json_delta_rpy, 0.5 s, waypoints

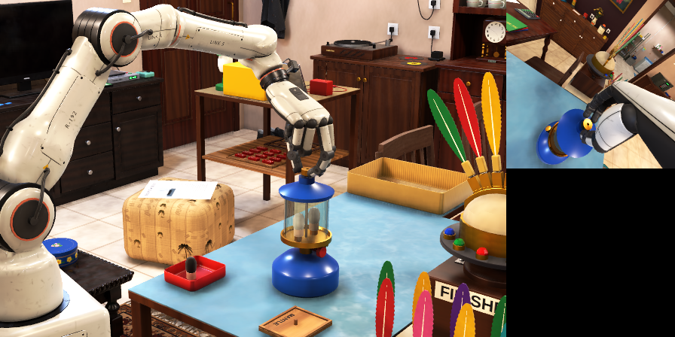R 725 4 1068, -2 0 -100, 21 -98 0, 27, tips 21 42 177, 35 91 178, 9 90 177, -14 60 81, -31 59 73. Camera -313 -1223 1549, 56 78 -29, 81 -59 0

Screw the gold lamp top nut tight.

{"arm": {"position": {"x": 1.0, "y": -0.5, "z": 0.7}, "rotation": {"roll": 0.3, "pitch": -0.7, "yaw": 47.9}, "grip": 0.23, "thumb": {"thumb_x": -0.1, "thumb_y": -1.7, "thumb_z": -0.2}, "index": {"index_x": -0.5, "index_y": 2.0, "index_z": -0.4}, "middle": {"middle_x": 0.0, "middle_y": 2.9, "middle_z": 1.0}, "ring": {"ring_x": 0.1, "ring_y": -2.7, "ring_z": 11.9}, "little": {"little_x": 0.3, "little_y": -1.6, "little_z": 9.1}}}
